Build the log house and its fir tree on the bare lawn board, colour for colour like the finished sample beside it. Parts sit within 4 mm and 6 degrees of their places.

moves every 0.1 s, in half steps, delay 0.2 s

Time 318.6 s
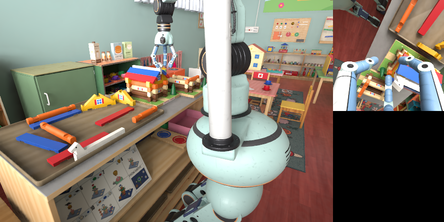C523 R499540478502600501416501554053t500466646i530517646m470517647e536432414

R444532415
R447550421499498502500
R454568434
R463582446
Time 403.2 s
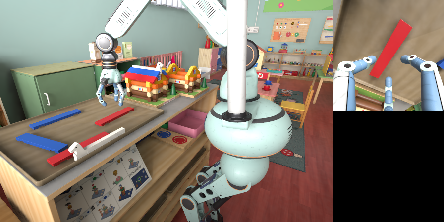C523 R444580448500600500414500551064t500460646i535520647m466520647e508457447

R500516500
R500510500
hold
hold
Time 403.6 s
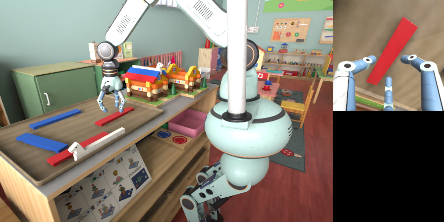C523 R444584448500600500414500551064t500460646i535520647m466520647e506460447

hold
R500504500t500494500i505503500m495503500
R498508499
R498512499t500495500
R498514499
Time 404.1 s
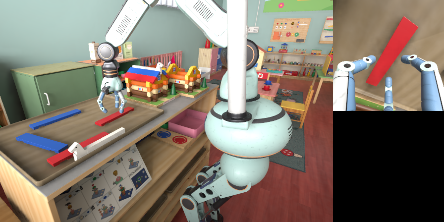C523 R444586448500600500414500551073t500455646i538522647m462522647e505460447

R499516502m499500500
R499518502
R500518500
R500514500
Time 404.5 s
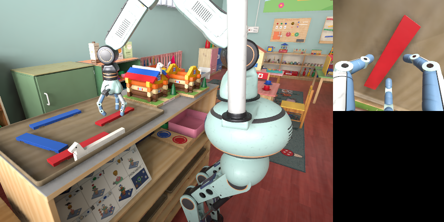C523 R444589448500600500414500551075t500454646i539523647m461523647e504462447

R500512500
R500514500
hold
hold
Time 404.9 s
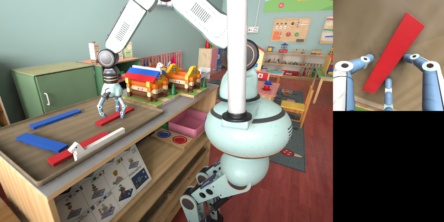C523 R444591448499600501414499551075t500454646i539522646m461522646e502464447

hold
R501502498
R501498498m499501500
R500498500
hold
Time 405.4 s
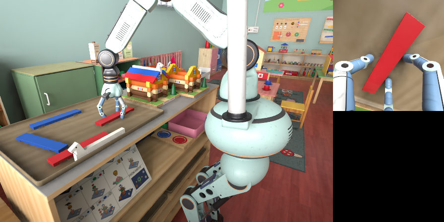C523 R444591448499600501414499550075t500454646i540523646m460523647e503463447

hold
Rt500511500i491495500m509495500
Rt500517500i490494500m511494500
hold
hold
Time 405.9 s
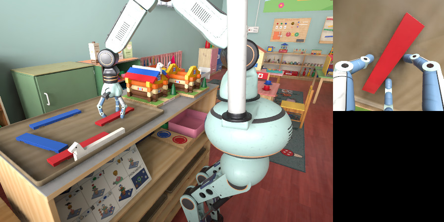C523 R444591448500600500414499551067t500459647i536521647m463521647e503463447

Rt500509499i495497500m504497500
Rt500513499i494495500m505495500
Rt500516497i492493499m506492499
R500500500t500517496i492490498m507490499
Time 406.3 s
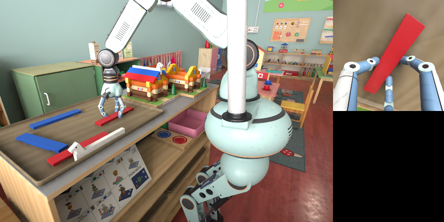C523 R444591448500600500414500551053t500469648i530520647m469520647e503463447

Rt500518493i492488496m507487497
Rt500518491i493485495m508485496
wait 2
R500488500
R502472501
R509454509
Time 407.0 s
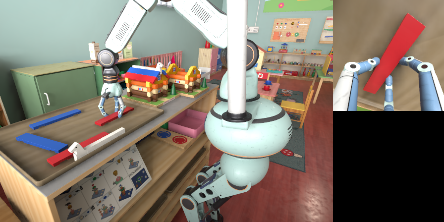C523 R444590448500600500414500551050t500469647i529518647m470518647e503463447

R515444515500498500500
R512462511
R504486505
R500500500501500498500
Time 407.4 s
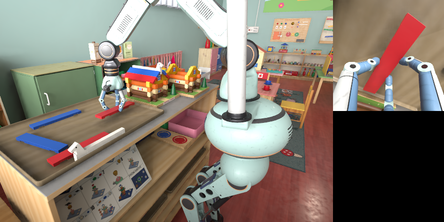C523 R446580450499600500413499550050t500469647i529518647m470518647e509457448

hold
hold
R511478513503496499500
R522456526504490497500
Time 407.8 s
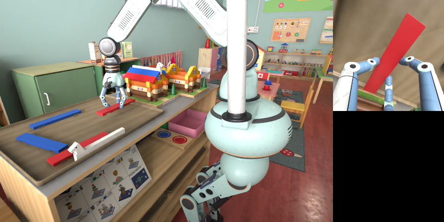C523 R446580450500600501413500550050t500469647i529518647m470518647e509457448

R535444537506480494500
R542440545509472491500
R543438551510468490500
R542444548510468490500
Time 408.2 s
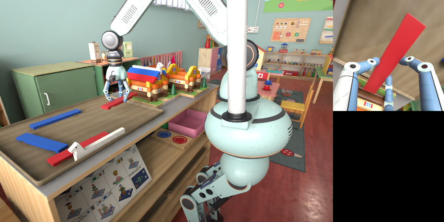C523 R453569458503600506407501537050t500469647i529518647m470518647e518450450

R544446549511466488500
R545448547510466485500
R544446549509468484500
R545448551508468486500
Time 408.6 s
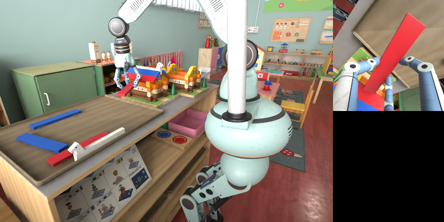C523 R463557469509598515401507513050t500469647i529518647m470518647e527443451

R546448550509468484500
R546448550509468484500
R544448549507468483500
R546448550507468483500
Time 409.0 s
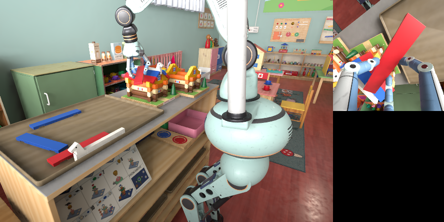C523 R472546479515596522402517492050t500469647i529518647m470518647e536439451

R544450549506468480500
R545450551506470480500
R546456554506470480500
R548464555504470480500
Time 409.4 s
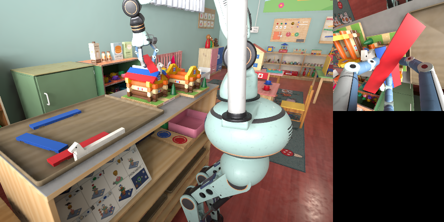C523 R482535491520593531410530469050t500469647i529518647m470518647e545435451

R550474559504470480500
R553486562504470480500
R553500565505472478500
R552514564503472477500
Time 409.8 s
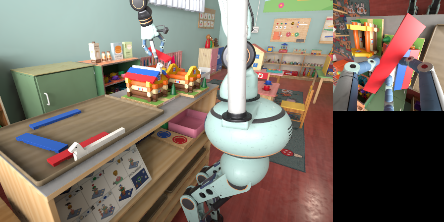C523 R495527505526588540427545449050t500469647i529518647m470518647e551434450

R549528565503472477500
R547542564502474479500
R545554563502480480500
R546564566501484485500
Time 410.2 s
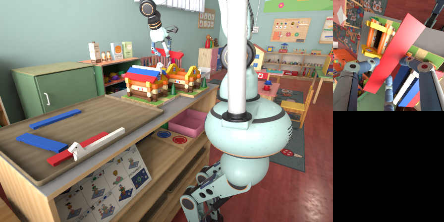C523 R506533520532582547447557437050t500469647i529518647m470518647e549434453

R544572562
R539572558501498498500
R530562546
R523552533
